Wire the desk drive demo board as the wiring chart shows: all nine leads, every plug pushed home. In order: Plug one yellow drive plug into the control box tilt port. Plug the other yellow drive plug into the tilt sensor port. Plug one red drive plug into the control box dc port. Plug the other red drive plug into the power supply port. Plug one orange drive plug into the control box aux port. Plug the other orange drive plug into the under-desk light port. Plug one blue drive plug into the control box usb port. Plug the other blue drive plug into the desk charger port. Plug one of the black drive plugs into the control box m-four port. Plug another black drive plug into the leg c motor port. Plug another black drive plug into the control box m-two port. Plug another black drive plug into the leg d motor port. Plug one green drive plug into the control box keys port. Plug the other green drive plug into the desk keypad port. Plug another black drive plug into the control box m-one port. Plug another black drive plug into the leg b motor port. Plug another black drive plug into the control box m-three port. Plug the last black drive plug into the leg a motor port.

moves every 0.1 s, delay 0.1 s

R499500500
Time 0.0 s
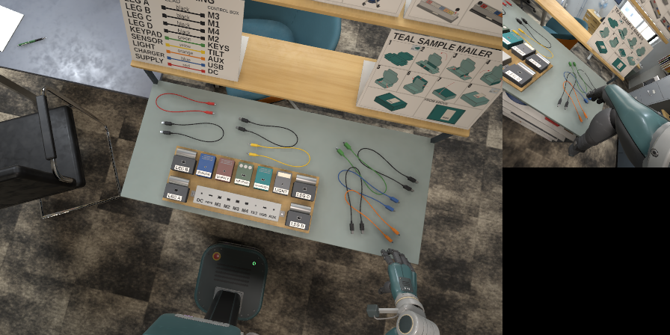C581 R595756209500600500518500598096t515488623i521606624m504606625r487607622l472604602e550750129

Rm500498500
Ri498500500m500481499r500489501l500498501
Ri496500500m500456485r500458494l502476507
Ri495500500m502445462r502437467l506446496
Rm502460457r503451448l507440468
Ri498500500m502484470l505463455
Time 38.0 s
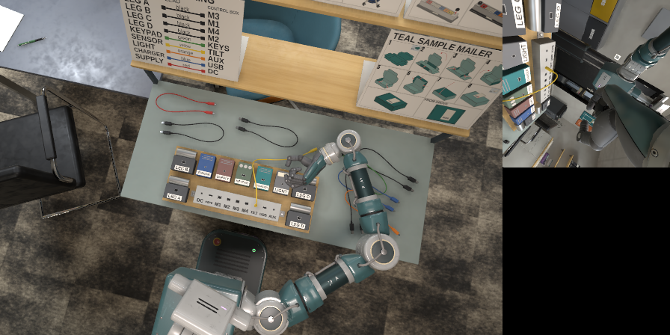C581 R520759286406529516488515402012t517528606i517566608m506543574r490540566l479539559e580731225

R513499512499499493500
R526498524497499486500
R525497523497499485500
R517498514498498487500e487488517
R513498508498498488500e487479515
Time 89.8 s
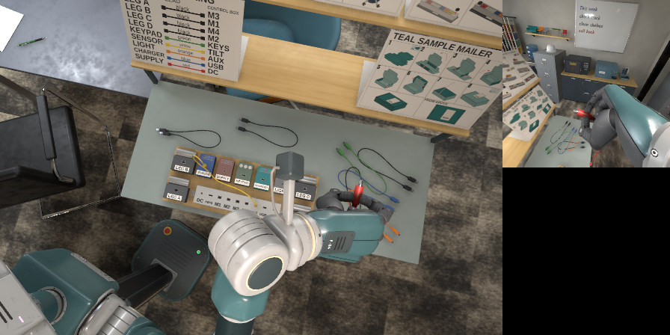C581 R536626255534582547592480467000t517535606i519556608m507545562r489543556l478542551e477644178

hold
hold
hold
hold
hold
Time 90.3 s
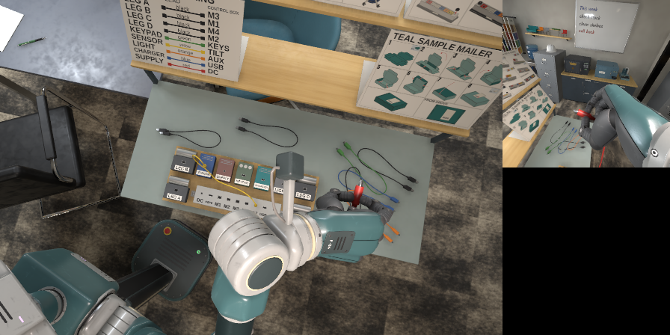C581 R536626255534582547592480467000t517535606i519556608m507545562r489543556l478542551e477644178

hold
hold
hold
hold
hold
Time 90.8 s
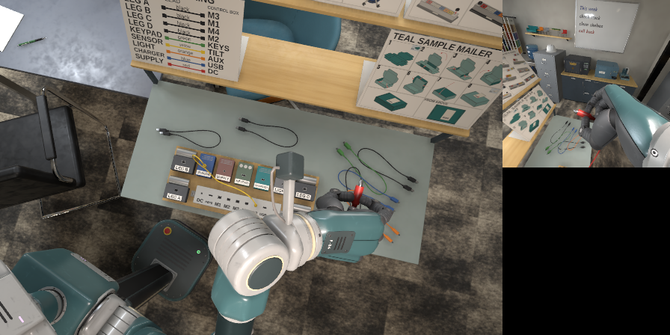C581 R536626255534582547592480467000t517535606i519556608m507545562r489543556l478542551e477644178

hold
hold
hold
hold
hold
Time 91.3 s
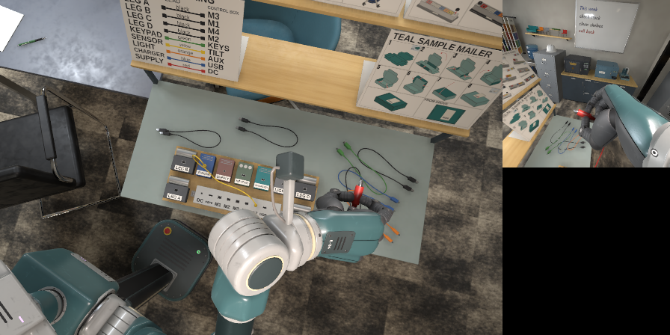C581 R536626255534582547592480467000t517535606i519556608m507545562r489543556l478542551e477644178

hold
hold
hold
hold
hold
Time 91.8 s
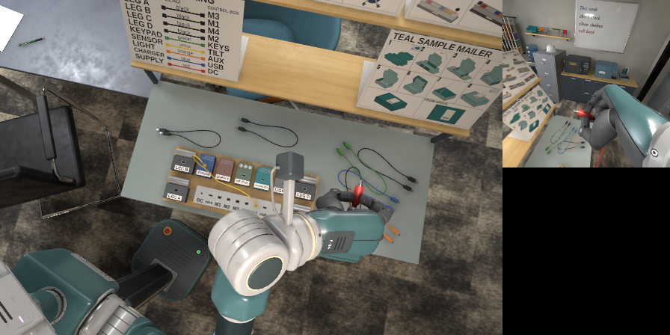C581 R536626255534582547592480467000t517535606i519556608m507545562r489543556l478542551e477644178

hold
hold
hold
hold
hold
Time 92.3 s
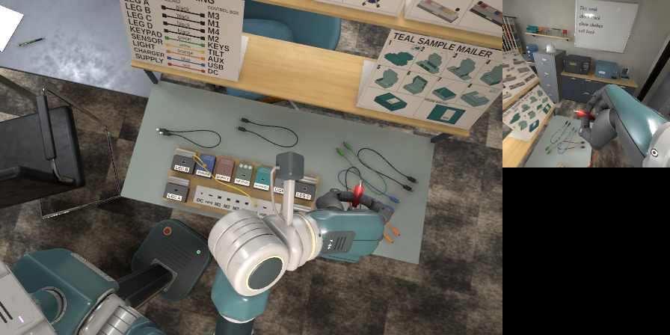C581 R536626255534582547592480467000t517535606i519556608m507545562r489543556l478542551e477644178

hold
hold
hold
hold
hold
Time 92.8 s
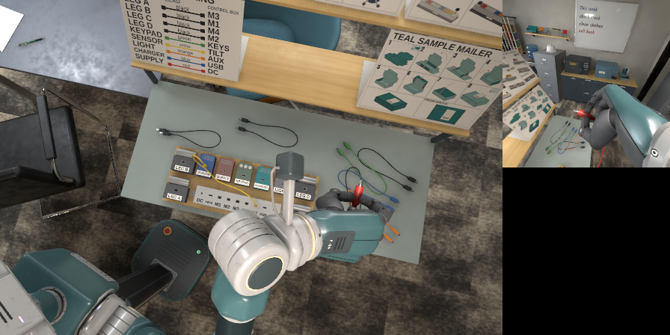C581 R536626255534582547592480467000t517535606i519556608m507545562r489543556l478542551e477644178

hold
hold
hold
hold
hold
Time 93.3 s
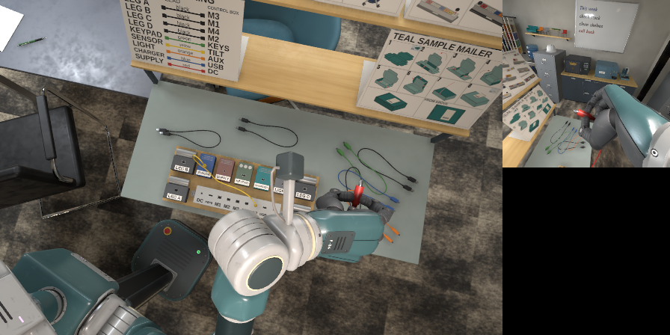C581 R536626255534582547592480467000t517535606i519556608m507545562r489543556l478542551e477644178

Rt501511494i503489493
hold
hold
hold
hold
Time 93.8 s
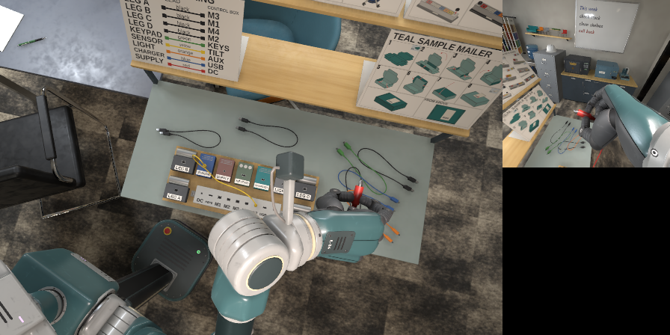C581 R536626255534582547592480467000t517535606i519556608m507545562r489543556l478542551e477644178

hold
hold
hold
hold
hold
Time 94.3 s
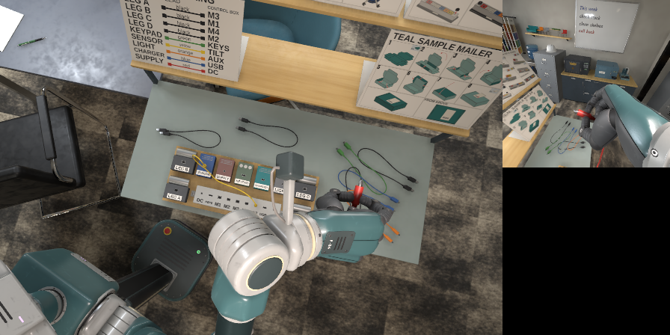C581 R536626255534582547592480467000t517535606i519556608m507545562r489543556l478542551e477644178

hold
hold
hold
hold
hold
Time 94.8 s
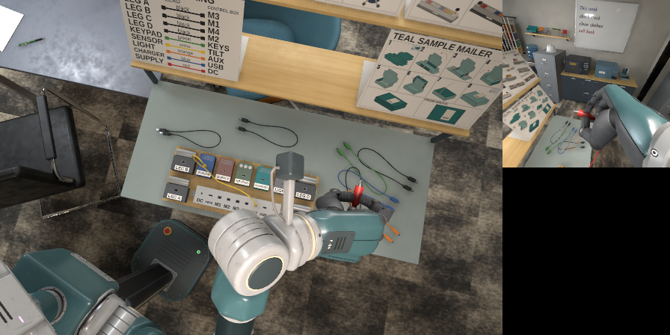C581 R536626255534582547592480467000t517535606i519556608m507545562r489543556l478542551e477644178

hold
hold
hold
hold
hold
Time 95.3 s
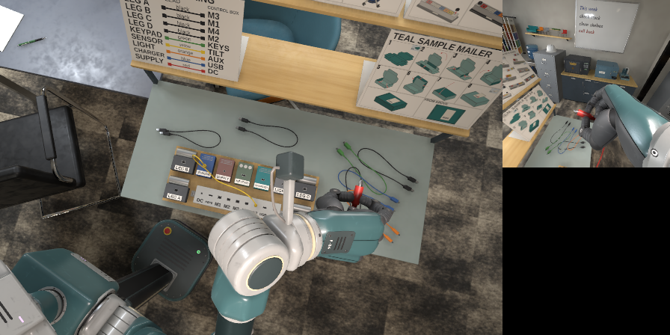C581 R536626255534582547592480467000t517535606i519556608m507545562r489543556l478542551e477644178

hold
hold
hold
hold
hold
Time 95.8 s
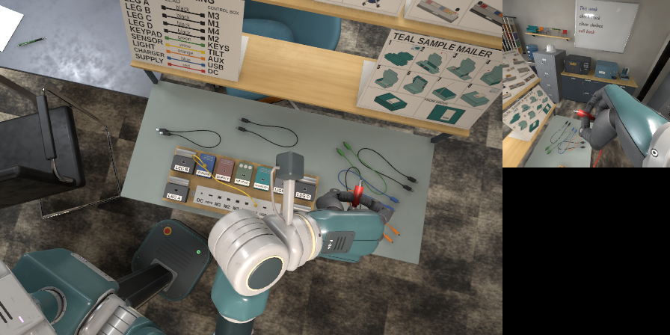C581 R536626255534582547592480467000t517535606i519556608m507545562r489543556l478542551e477644178

hold
hold
hold
hold
hold
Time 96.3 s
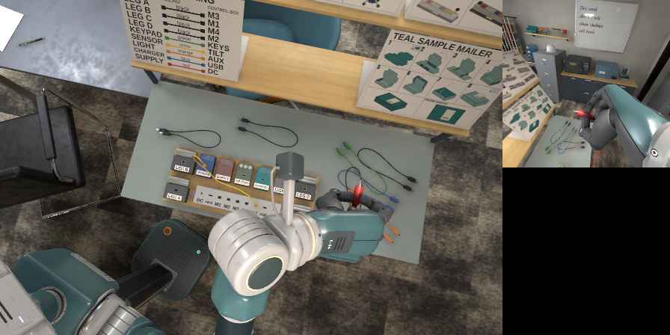C581 R536626255534582547592480467000t517535606i519556608m507545562r489543556l478542551e477644178

hold
hold
hold
hold
hold
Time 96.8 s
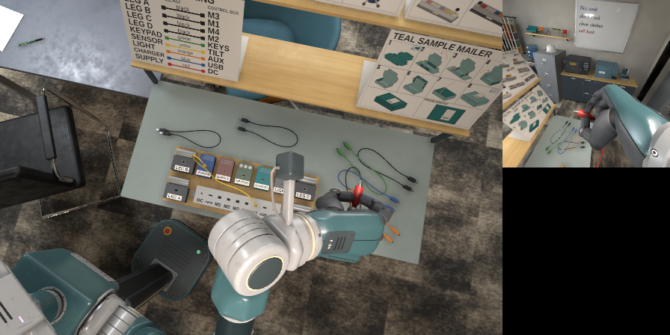C581 R536626255534582547592480467000t517535606i519556608m507545562r489543556l478542551e477644178

hold
hold
hold
hold
hold
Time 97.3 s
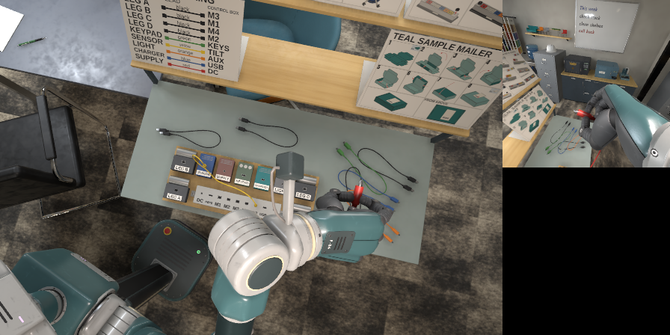C581 R536626255534582547592480467000t517535606i519556608m507545562r489543556l478542551e477644178

hold
hold
hold
hold
hold
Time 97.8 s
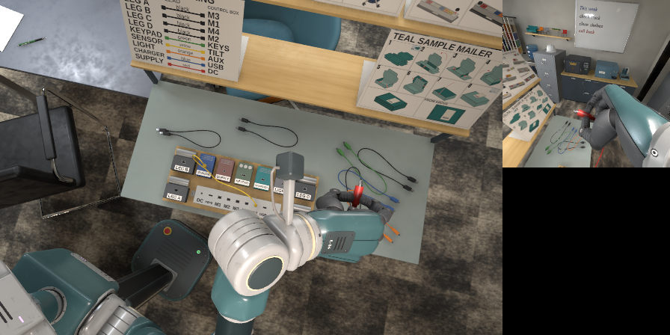C581 R536626255534582547592480467000t517535606i519556608m507545562r489543556l478542551e477644178

hold
hold
hold
hold
hold
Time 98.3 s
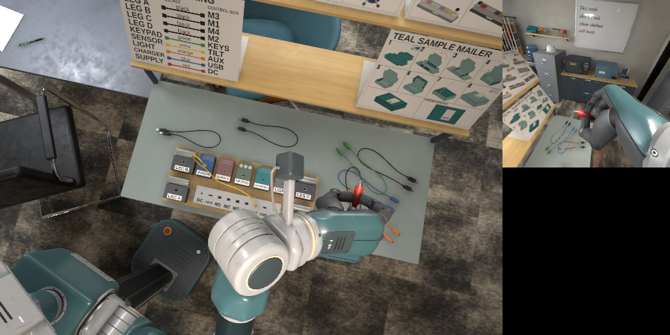C581 R536626255534582547592480467000t517535606i519556608m507545562r489543556l478542551e477644178

hold
hold
hold
hold
hold
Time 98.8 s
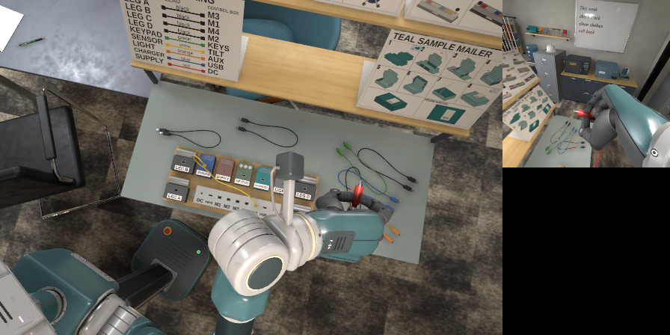C581 R536626255534582547592480467000t517535606i519556608m507545562r489543556l478542551e477644178

hold
hold
hold
hold
hold
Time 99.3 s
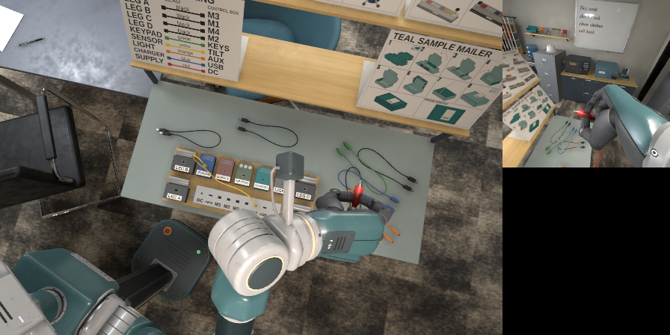C581 R536626255534582547592480467000t517535606i519556608m507545562r489543556l478542551e477644178

hold
hold
hold
hold
hold
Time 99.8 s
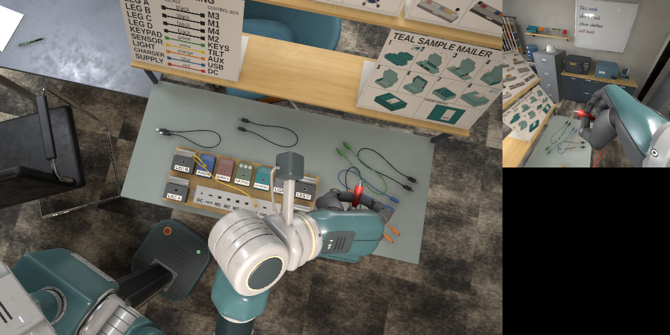C581 R536626255534582547592480467000t517535606i519556608m507545562r489543556l478542551e477644178

hold
hold
hold
hold
hold
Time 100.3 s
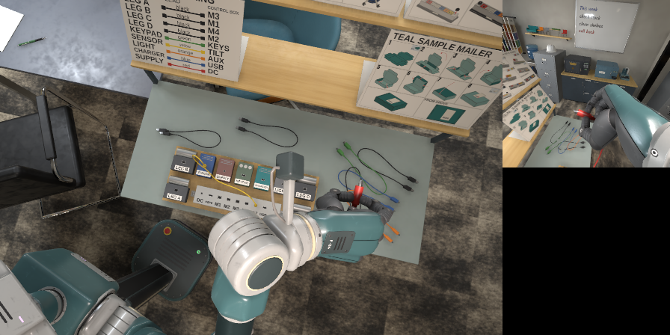C581 R536626255534582547592480467000t517535606i519556608m507545562r489543556l478542551e477644178

hold
hold
hold
hold
hold
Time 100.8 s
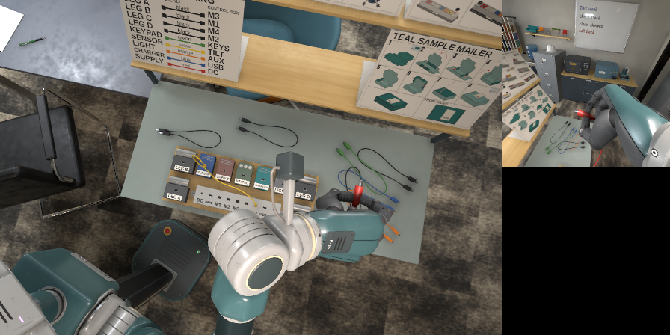C581 R536626255534582547592480467000t517535606i519556608m507545562r489543556l478542551e477644178

hold
hold
hold
hold
R484506516500499501500
R470513532499497501500
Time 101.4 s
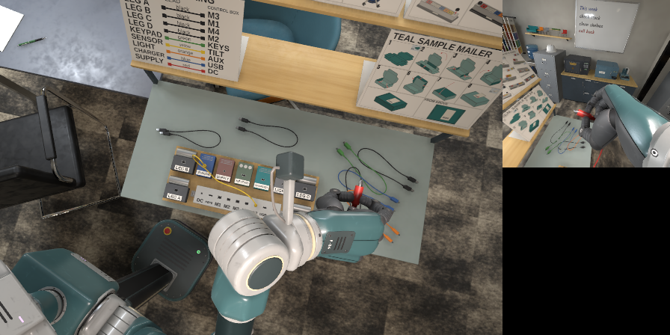C581 R536626255534582547592480467000t517535606i519556608m507545562r489543556l478542551e477644178

R460517545498495501500
R458518547498494502500
R458519547498494503500
R459520545498493503500t501513493i502488492
R458520546498492503500t501511494i502489493
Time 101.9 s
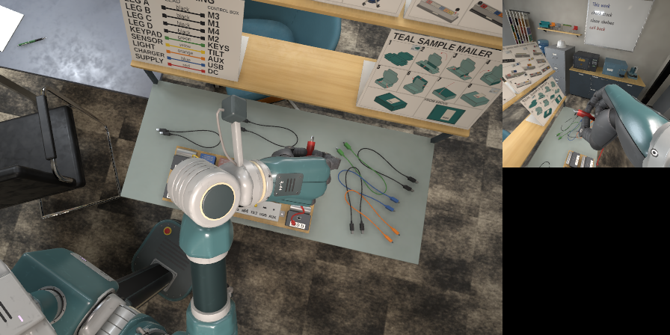C581 R518635276528584547595483475000t517535606i519556608m507545562r489543556l478542551e475642189

R458519546498492503500t502513493i502488492
R458519547498492504500t503511494i498490494e486499533
R458519547497491504500t504512493i499489493
R457519547497491503500t504515492i503486491
R458519547497491503500t503518490i503484489
